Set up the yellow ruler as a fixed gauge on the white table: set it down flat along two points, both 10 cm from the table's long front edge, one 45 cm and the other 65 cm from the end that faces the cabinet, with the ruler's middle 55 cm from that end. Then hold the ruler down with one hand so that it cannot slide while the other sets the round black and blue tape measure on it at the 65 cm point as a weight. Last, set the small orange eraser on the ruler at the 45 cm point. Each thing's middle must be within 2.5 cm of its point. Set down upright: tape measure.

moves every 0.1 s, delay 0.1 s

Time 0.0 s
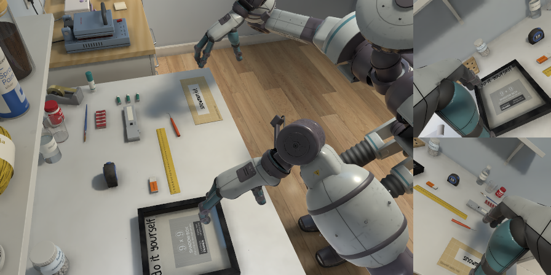C546 R513662500499600500403499474119t521486652i530630654m506630655e565672599 L518671355500600499596500526119t522514652i530370654m506370654e617668288

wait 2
R500501500 L500501500
Re504497502 Le503497500
Re507494503 Le505494500
Re509491504 Le506492500
Re509491505 Le506493500
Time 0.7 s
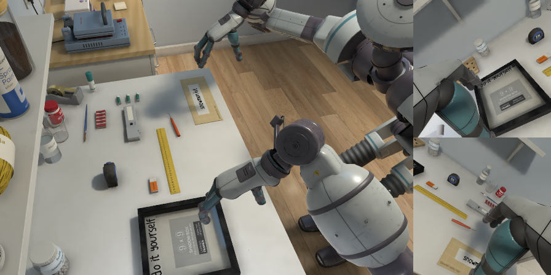C546 R513662500499600500403499474119t521486652i530630654m506630655e566671599 L518671355500600499596500526119t522514652i530370654m506370654e617666288

R500501500e510489505 Le507492500
Re512488505 Le508490500
Re513486506 L500501500e508488500
Re513485506 Le509488500
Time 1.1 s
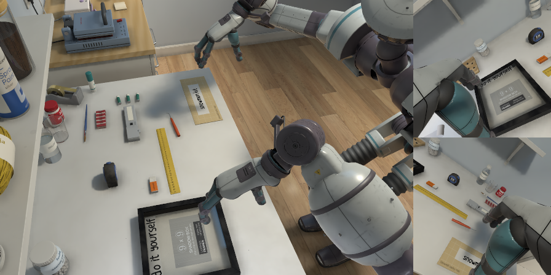C546 R513662500499600500403499474119t521486652i530630654m506630655e570667601 L518671355500600499596500526119t522514652i530370654m506370654e620663288

Re513484506 Le509488501
Re514483506 L500501500e509486501
Re514482506 Le509485501
Re514482506 Le509485501
